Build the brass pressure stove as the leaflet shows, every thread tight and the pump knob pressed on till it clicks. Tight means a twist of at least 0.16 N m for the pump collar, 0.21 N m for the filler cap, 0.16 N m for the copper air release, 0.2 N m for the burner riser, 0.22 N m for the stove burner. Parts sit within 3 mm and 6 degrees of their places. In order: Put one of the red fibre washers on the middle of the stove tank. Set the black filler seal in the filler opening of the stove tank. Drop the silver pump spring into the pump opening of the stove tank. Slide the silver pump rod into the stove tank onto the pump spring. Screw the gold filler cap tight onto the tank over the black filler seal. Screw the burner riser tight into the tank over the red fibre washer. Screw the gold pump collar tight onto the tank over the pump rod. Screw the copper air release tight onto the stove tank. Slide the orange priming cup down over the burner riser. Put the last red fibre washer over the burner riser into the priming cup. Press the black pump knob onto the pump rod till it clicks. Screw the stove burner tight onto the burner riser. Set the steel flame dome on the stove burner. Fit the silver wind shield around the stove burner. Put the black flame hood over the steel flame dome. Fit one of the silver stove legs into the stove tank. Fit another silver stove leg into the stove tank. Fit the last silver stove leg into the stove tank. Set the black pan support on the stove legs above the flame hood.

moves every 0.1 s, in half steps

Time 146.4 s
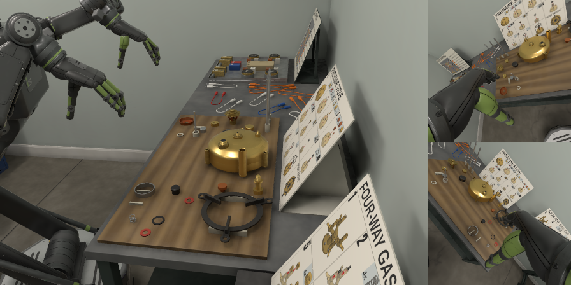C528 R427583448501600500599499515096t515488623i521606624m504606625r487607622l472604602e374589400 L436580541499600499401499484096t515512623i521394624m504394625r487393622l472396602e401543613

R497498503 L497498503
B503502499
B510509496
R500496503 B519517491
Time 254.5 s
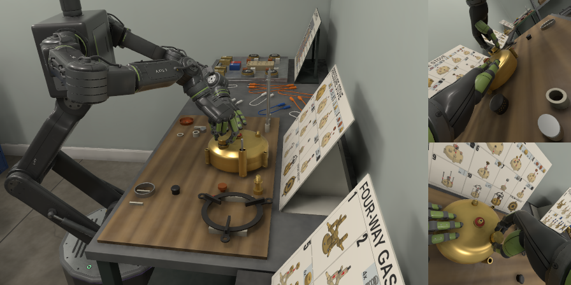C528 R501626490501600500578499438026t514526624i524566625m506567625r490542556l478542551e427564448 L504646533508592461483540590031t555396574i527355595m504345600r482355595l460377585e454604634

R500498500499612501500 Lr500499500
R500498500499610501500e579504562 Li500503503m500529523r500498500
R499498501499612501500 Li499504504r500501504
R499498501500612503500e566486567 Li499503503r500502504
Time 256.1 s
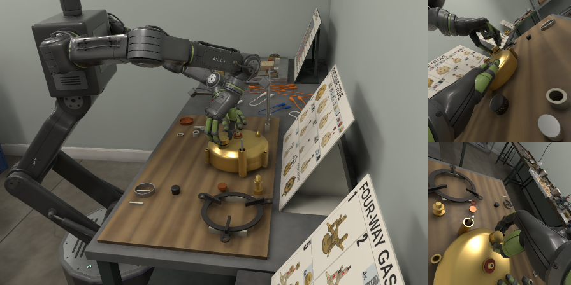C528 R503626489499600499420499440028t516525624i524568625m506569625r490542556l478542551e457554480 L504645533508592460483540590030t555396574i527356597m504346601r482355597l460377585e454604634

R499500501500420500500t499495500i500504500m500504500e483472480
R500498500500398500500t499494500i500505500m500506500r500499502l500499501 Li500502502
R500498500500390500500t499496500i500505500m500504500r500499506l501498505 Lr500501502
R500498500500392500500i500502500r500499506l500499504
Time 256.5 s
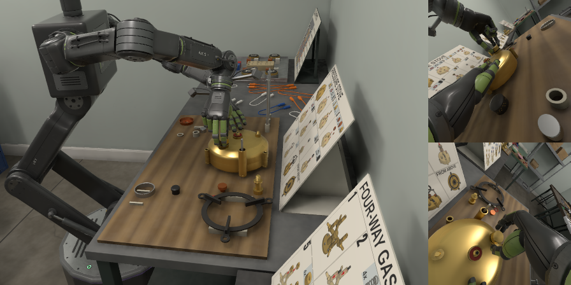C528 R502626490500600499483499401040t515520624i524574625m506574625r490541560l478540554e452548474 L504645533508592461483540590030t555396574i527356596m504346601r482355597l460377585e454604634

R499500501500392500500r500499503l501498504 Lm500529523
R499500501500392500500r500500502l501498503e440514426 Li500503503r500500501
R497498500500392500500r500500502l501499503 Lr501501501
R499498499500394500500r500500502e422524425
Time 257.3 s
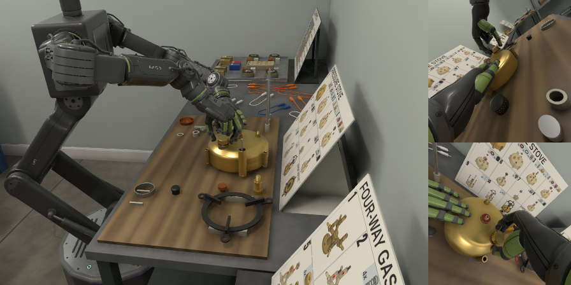C528 R501626490501600499599499485040t515519624i524574625m506574625r490540566l479539559e423554446 L504645533508592460483540590029t555396574i527357597m504346602r483356599l460377585e454604634

R501498499501422501500 Li500502503r500500499
R501500499501430501500 Lr500500498
R501500499503434500500 Lr500500498
R503498497501436499500 Li500502502m499528522r500500498
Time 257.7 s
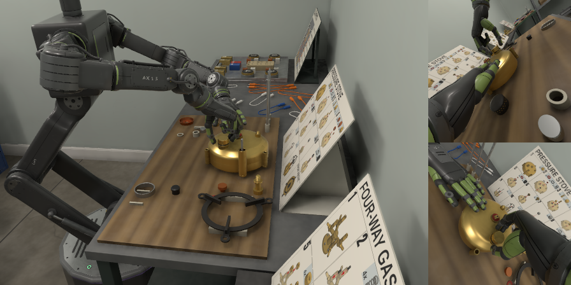C528 R500626489500600500593500536040t515519624i524574625m506574625r490540566l479539559e417556443 L504645533508591460483540590029t555396574i527357597m504347602r482356599l460377585e454604634

R504498498500438500500e501518499 Li500501501r500499497
R503500500500436500500e510532501 Lr500498496
R501500501500430500500e520540505 Li500502502r500497495
R501498501500424500500e529542512 Lr500497494e506492487
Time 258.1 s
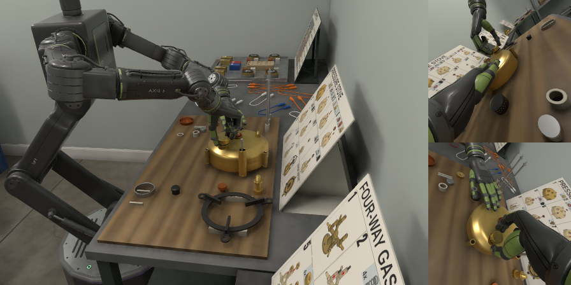C528 R501626488500600500565500576040t515519624i524574625m506574625r490540566l479539559e419561444 L504645533508592461483540590030t555396574i527357597m504346602r482355598l460377585e454604634

R500500503501430499500 Lr500496493
R500500503501458499500 Lr500496492
Lr500497496
R499498501500498500500 Lr500501501
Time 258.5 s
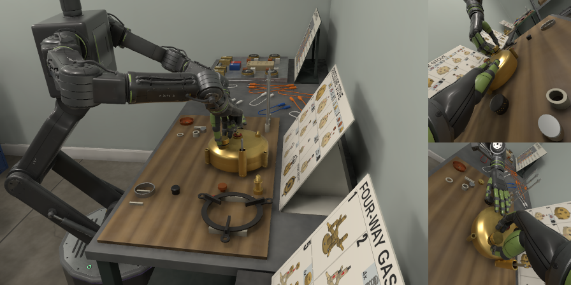C528 R501626489501600501543499590040t515519624i524574625m506574625r490540566l479539559e424565446 L504645533508592460483540590030t555396574i527357597m504346601r482351592l460377585e454604634

Lr500504505
Lr500504505
R500500500t500508500i500492500m500492500
Rt500512500i500488500m500489500
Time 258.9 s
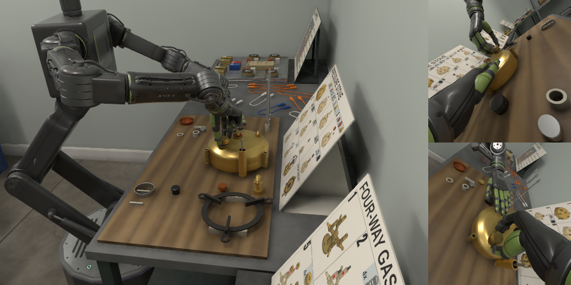C528 R501626489501600501543498590036t515521624i524572625m506572625r490540566l479539559e423565446 L504645533508592460483540590030t555396574i527357597m504346601r482355597l460377585e454604634

Rt500511500m500489500
Rt501503499i499502500m500502500 Lm500529522
Rt501512496i498499498m500499497r500500498l500501498
Rt502520493i498494497m499494496r500500497l501500497
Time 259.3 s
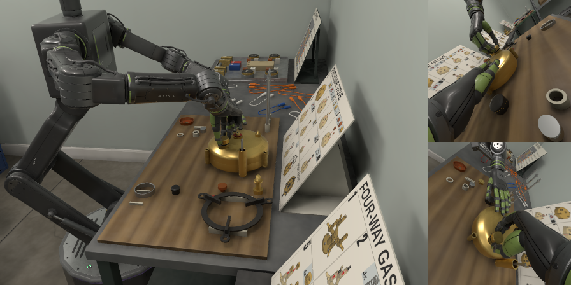C528 R501626488501600501543499590027t515525624i523567625m506568624r490540565l479539558e423565446 L504645533508592460483540590029t555396574i527357597m504346601r482355597l460377585e454604634

R501500501500510500500t502520494i499492498m499492497r500500497l501501497
R503498503499538501500t502521494i499489497m500490497r500500497l501501498
R503498503497566500500m500490497r500500497l500500498
R501498501499576499500r500500497l500500498
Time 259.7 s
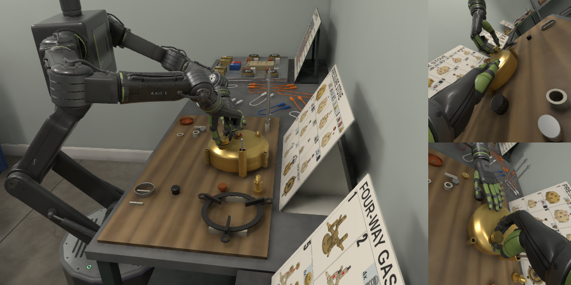C528 R501626488500600500570500571026t515526624i524566625m506567624r490540561l479540555e419564444 L504645533508592460483540590029t555396574i527357597m504346602r482355597l460377585e454604634

R499498501501572499500r500500497l500500498
R500498503500570500500 Lm500528522
R501500501500570500500r500501497l500501498
R501500501500574500500
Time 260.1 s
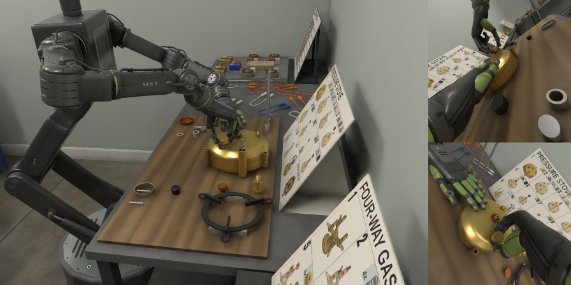C528 R501626489501600500596499527026t514526624i524566625m506567625r490541558l479541552e415563442 L504645533508592461483540590029t555396574i527357597m504346601r482355597l460377585e454604634

R501498501500576500500
R501498501500582500500i499491498r500501499l500501499
R501498501500592500500 Lm500528522
R501498501500602500500
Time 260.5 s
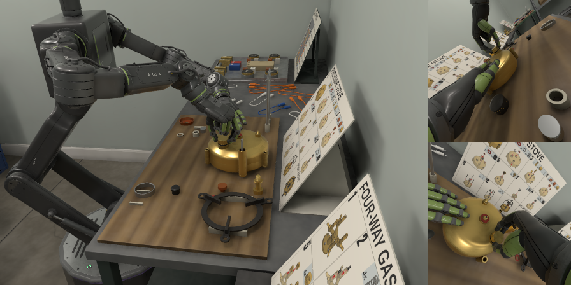C528 R501626490501600500593499464026t514527624i524566625m506568625r490542556l478542551e421564445 L504645533508592461483540590029t555396574i527357597m504346601r482355597l460377585e454604634

R501498501500610500500i498490497r499501499e582502546
R501500501499612501500
R501498501499610501500e584500562 Lm500527522
R500498500499612501500
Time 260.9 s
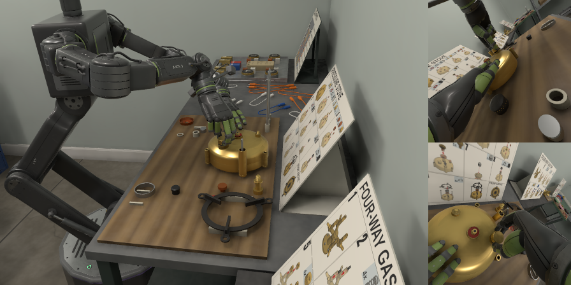C528 R502626490501600499538499408026t514526624i524566625m506567625r490543556l478542551e438565456 L504645533508592460483540590030t555396574i527356597m504346601r482355597l460377585e454604634

R499500501500612503500e571498568 Lr500501501
R499500501500612503500e564474570 Le508486488
R499500501500610503500e554456569 Le508490488
R497500503500610503500e543458565 Lm499528522
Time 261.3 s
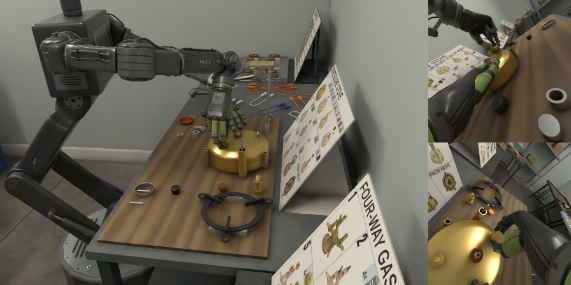C528 R503626489499600499458499409025t514527624i524567625m506567625r490543556l478542551e451560470 L504645533508592460483540590030t555396574i527356596m505346601r483355597l460377585e454604634

R497498503500610500500e535462560
R499498501500596500500e529472552 Lm499529523
R499498501500556500500 Li499502503
Re505494510
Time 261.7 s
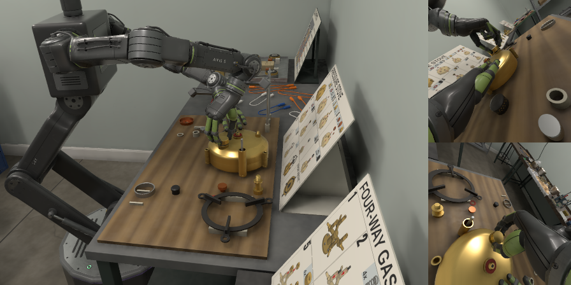C528 R503626489499600499416499446025t515527624i524567625m506567625r490543556l478542551e457554480 L504645533508592460483540590030t555396574i527356597m505346601r483355597l460377585e454604634

hold
Li500501501
Rt501514497i499493499m500494498 Li500502502r500501502
R499498501501492501500t500503500i500498500m500498500 Li500501501
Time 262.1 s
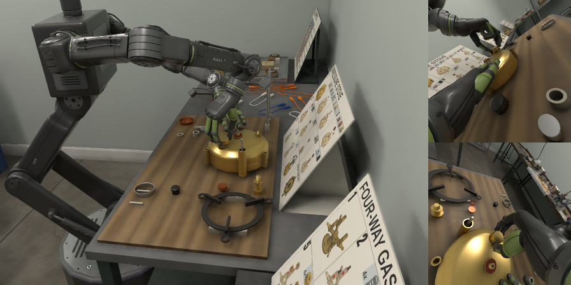C528 R503626489499600499416499445026t515526624i524567625m506567625r490543556l478542551e457554481 L504645533508592460483540590030t555396574i527356597m504346601r482355597l460377585e454604634

R499500501501476501500t500498500i500501500m500501500 Li500502502
R499500501500444500500t500497500i500504500m500504500 Lr499501500
R500500500500416500500t499495500i500505500m500506500r500500501l500500501e480470477 Lm499529523r500501501
R500498500500404500500t499495500i499506500m500506500r500500503l501498503
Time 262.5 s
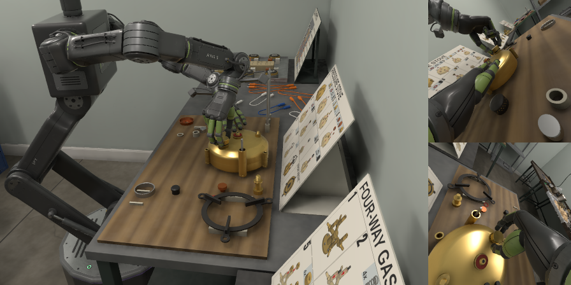C528 R503626489499600499450499413036t515522624i525572625m506572625r490542557l478542552e455550478 L504645533508592460483540590030t555396574i527356597m504346601r482355597l460377585e454604634

R500498500500400500500t500497500i499503500m500503500r500499503l500499503 Lr500502501
R499500501500402500500r500498507l501498505 Li500503503r500501500
R497500500500402500500l500500503e454498440 Lr500501501
R500498500501402499500r500500504l500500503e445516430 Lr500502502
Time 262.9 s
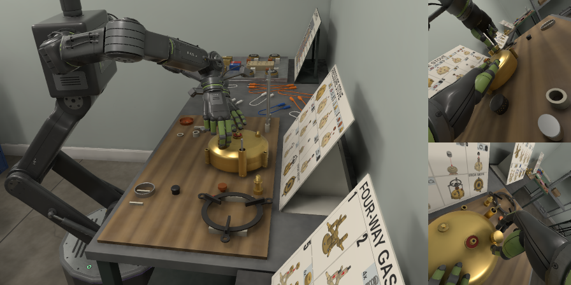C528 R502626490500600499522499402040t515520624i524574625m506574625r490540564l478540557e447547467 L504645533508592461483540590030t555396574i527357597m504346601r482355597l460377585e454604634

R500498500501402499500r500500502l500500502
R500498500500402500500r500500502e429526429
R500500500500402500500l501500501 Lr500501501
R499500499500404500500l501500501 Lm500529522
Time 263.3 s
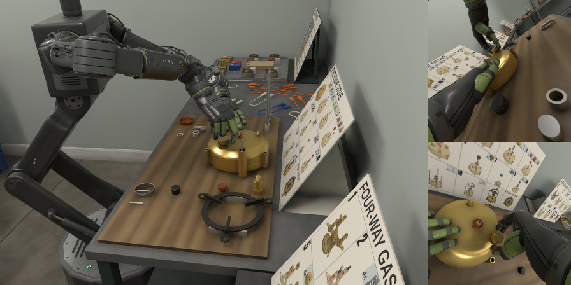C528 R501626490500600499582499442040t515520624i524574625m506574625r490540566l478540559e432552453 L504645533508592460483540590029t555396574i527357597m504346601r482356597l460377585e454604634

R500498500501404499500 Lr500500501
R500500500501408499500l500499501
R500500497500414500500 Lm500529522r500501502
R501500499501424501500
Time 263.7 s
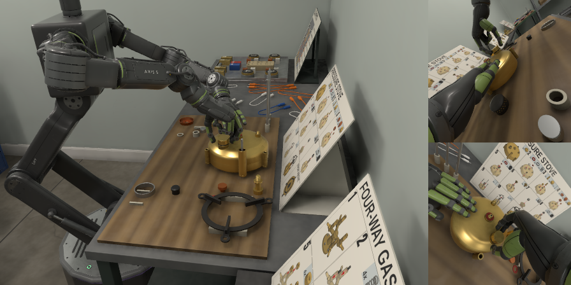C528 R500626489500600499600500506040t515520624i524574625m506574625r490540566l478539560e419555444 L504645533508592460483540590029t555396574i527357597m504347602r482355598l460377585e454604634

R503498500503432500500 Lr501501501
R503498500501436499500
R501500499500438500500
R501500499500436500500e506528500
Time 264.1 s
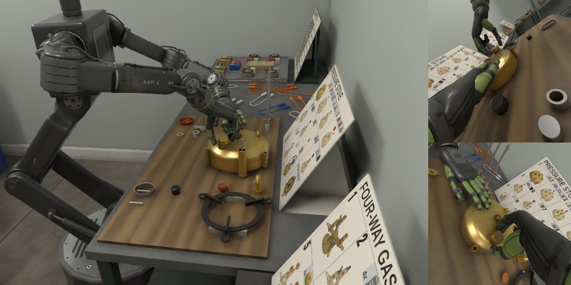C528 R501626489501600500586500551040t515520624i524574625m506574625r490540566l478539560e417556443 L504645533508591460483540590029t555396574i527357597m504347602r483355598l460377585e454604634

R503498500500436500500
R501500501501454499500e511530502
R502496504501480499500 Lm500528522
hold
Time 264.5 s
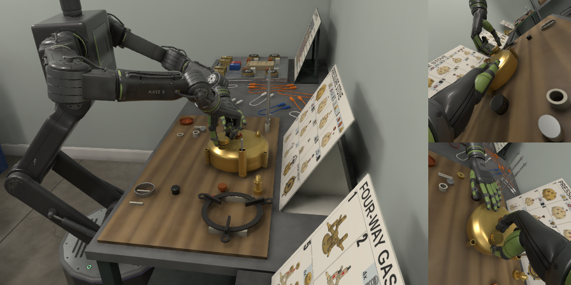C528 R501626489501600501570499572040t515520624i524574625m506574625r490540566l478539560e418562444 L504645533508591460483540590029t555396574i527357597m505347602r483355598l460377585e454604634

hold
Li499502503
hold
hold
R500502500 Li500501502r500501500
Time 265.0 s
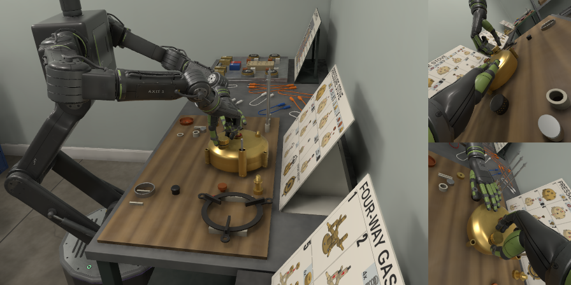C528 R501626489501600501570499572040t515520624i524574625m506574625r490540566l478539560e418562444 L504645533508591460483540590029t555396574i527357597m504346602r483355598l460377585e454604634

hold
Li500502503
Li499503504r499499500
Li499505505
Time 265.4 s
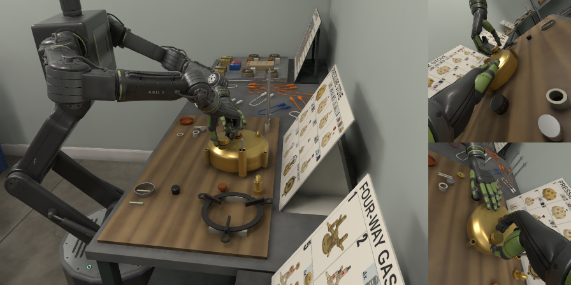C528 R501626488501600501570499572040t515520624i524574625m506574625r490540566l478539560e418562444 L504645533508592460483540590030t555396574i527356597m504346602r483356597l460377585e454604634

Rt500508500i500492500m500492500 Li499505505r500500501
R500500503t500512500i500488500m500489500 Li500504503
Rt500511500m500489500 Li500501500
Rt500504498i500500499m500501499 Li500501501
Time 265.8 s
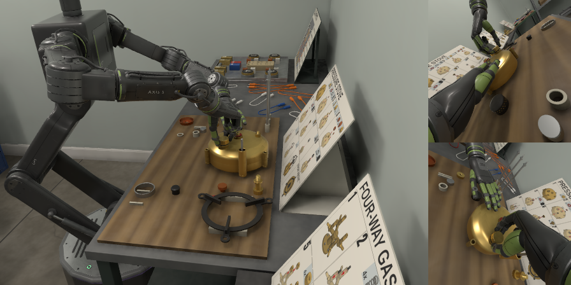C528 R501626489501600501570499572027t515524625i524566626m506567626r490540566l478539560e418562444 L504645533508592460483540590029t555396574i527357597m504346602r482355597l460377585e454604634

Rt501513496i499497498m500498498r500500497l501501498 Li500502502
Rt502522493i498493497m500494496 Li500501502
R501498501500508500500i499491497m500492497r500500497l501501497 Li500502502
R501498501500532500500t503522493i499489497m500490497r500500497 Li500501502
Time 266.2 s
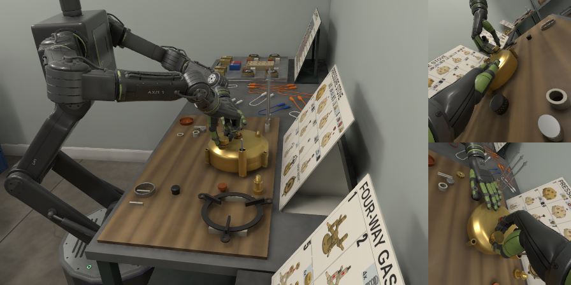C528 R501626488501600501571499570026t514526624i524567625m506568624r490540563l479540557e418562443 L504645533508592460483540590030t555396574i527357597m504346601r482355597l460377585e454604634

R501498501499556501500l501500498
R500498503500566500500r500500497l500500498 Lm499529522r500501500
R500498503500566500500l500500498 Li500501500
R500498503500568500500r500501497l500500498 Li500501501r500500499
